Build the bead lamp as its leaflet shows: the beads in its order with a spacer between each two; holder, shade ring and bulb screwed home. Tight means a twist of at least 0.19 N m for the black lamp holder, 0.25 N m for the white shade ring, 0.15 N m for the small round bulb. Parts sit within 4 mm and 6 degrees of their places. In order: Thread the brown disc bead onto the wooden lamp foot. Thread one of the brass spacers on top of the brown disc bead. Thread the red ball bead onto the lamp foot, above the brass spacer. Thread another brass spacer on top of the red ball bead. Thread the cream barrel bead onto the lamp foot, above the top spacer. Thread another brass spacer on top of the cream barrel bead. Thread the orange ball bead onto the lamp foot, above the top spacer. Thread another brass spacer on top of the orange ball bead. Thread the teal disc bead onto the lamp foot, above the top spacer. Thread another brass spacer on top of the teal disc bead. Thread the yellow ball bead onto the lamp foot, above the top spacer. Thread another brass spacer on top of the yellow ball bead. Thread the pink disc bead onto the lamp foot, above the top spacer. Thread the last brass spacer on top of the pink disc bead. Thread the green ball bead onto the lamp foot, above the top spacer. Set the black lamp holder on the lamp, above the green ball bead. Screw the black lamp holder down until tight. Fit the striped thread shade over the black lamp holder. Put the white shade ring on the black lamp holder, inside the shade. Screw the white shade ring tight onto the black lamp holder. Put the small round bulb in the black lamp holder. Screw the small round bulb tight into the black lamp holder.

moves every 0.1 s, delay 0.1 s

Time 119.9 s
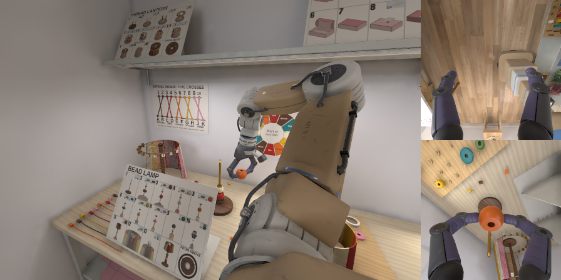C519 R529583393493599512414500449035t500475629i500526630e560502336 L372573178500600500536500593126t500575646i500426647e419502151 E431519

R477474536501506500500
R477481539501506500500
R478491540501507500500
R480500538501506500500
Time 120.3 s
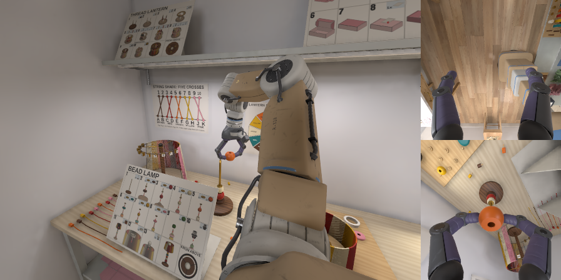C519 R520573406494599512410500456035t500475629i500526630e540500344 L372573178500600500536500593126t500575646i500426647e419502151 E431519

R485507531501504501500
R491510521
R496510512
R500507504
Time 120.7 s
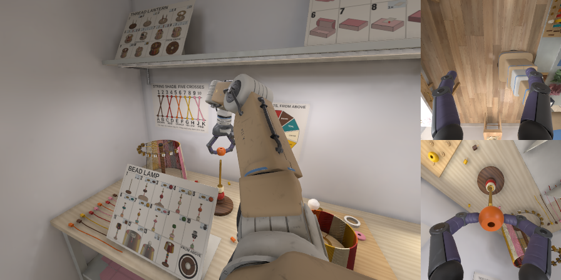C519 R512575421495599512407500463035t500475629i500526630e524508352 L373573178500600500536500593126t500575646i500426647e420502150 E431519

R501503500501501500500
R501500499
R501499499501500500500
hold
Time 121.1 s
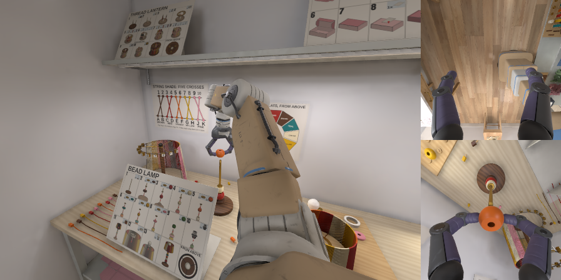C519 R511577423495599513407500464035t500475629i500526630e523510354 L373573178500600500536500593126t500575646i500426647e420502151 E431519

hold
hold
hold
R501498497
hold
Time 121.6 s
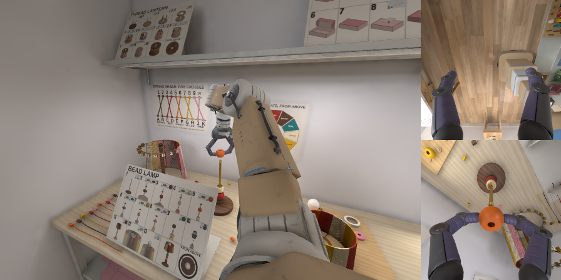C519 R511577423495599513407500464035t500475629i500526630e523510354 L373573178500600500536500593126t500575646i500426647e420502151 E431519

R501497497
hold
hold
hold
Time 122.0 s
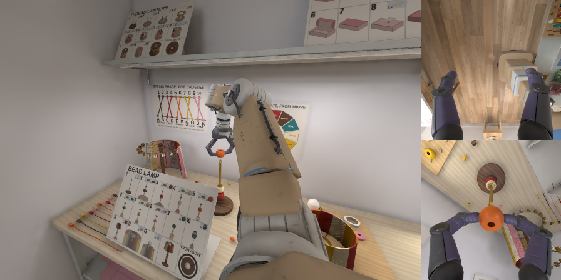C519 R511577423495599513407500464035t500475629i500526630e524509353 L373573178500600500536500593126t500575646i500426647e420502151 E431519

R501500498
R502501498
R502503497
R502503497
R501503498
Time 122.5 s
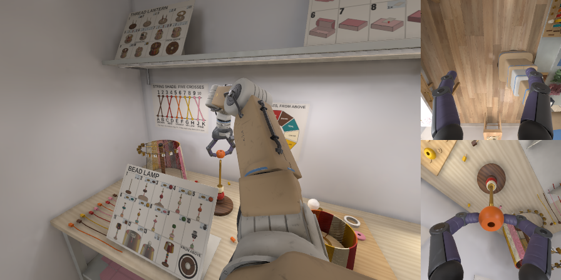C519 R512578422495599513407500464035t500475629i500526630e525510354 L373573178500600500536500593126t500575646i500426647e420502151 E431519

R501503498
R501503498
R501503498
R500503498
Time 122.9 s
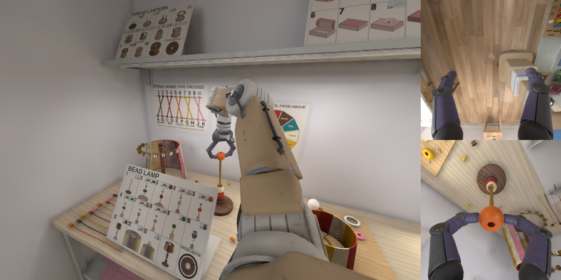C519 R512580422495599513407500463035t500475629i500526630e526510354 L372573178500600500536500593126t500575646i500426647e420502151 E431519

R500503498
R501503499
R501503499
R501502498
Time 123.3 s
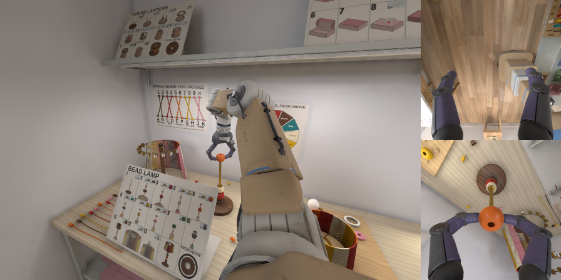C519 R512583422495599513407500463035t500475629i500526630e526511354 L372573178500600500536500593126t500575646i500426647e420502151 E431519

hold
hold
hold
R501508498
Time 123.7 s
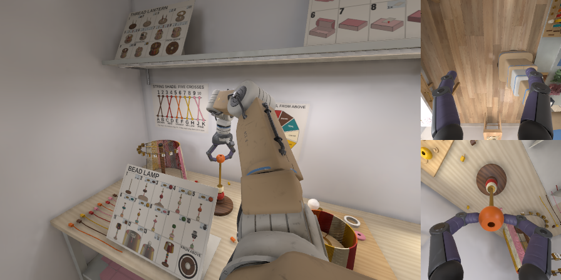C519 R512584422495599513407500464035t500475629i500526630e527511355 L372573178500600500536500593126t500575646i500426647e420502151 E431519

R501519498501500500500
R502524498505500502500
R502523498511500504500
R502521498514500505500
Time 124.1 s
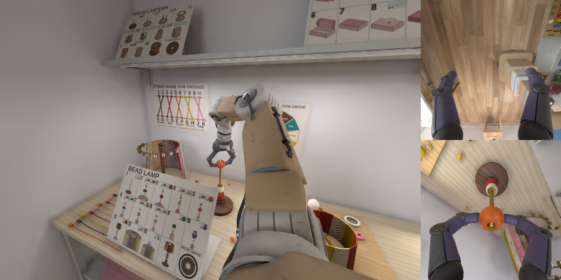C519 R512592422493598518407500464035t500475629i500526630e533514355 L373573178500600500536500593126t500575646i500426647e420502151 E431519

R501522498514500505500
R500529498509500504500
R500535498504500502500
R500533498
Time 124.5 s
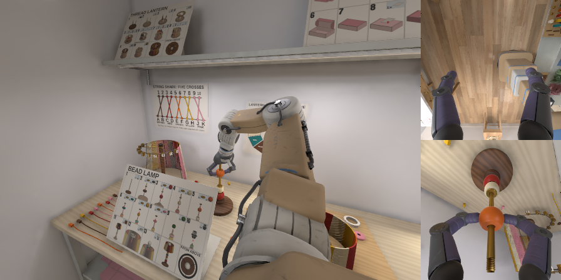C519 R511604423487593533407500464035t500475629i500526630e549521355 L372573178500600500536500593126t500575646i500426647e419502151 E431519

R500529498501500500500
R501519498
R501510499
R501503499
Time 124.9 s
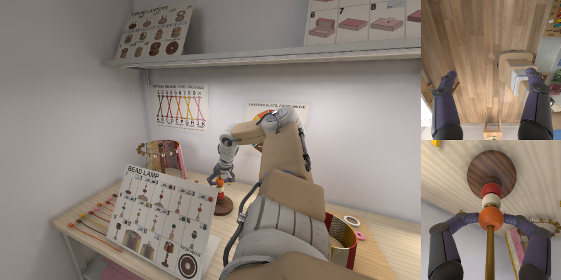C519 R511615423487593534407500464035t500475629i500526630e550527357 L372573178500600500536500593126t500575646i500426647e419502151 E431519

hold
R501499498
hold
hold
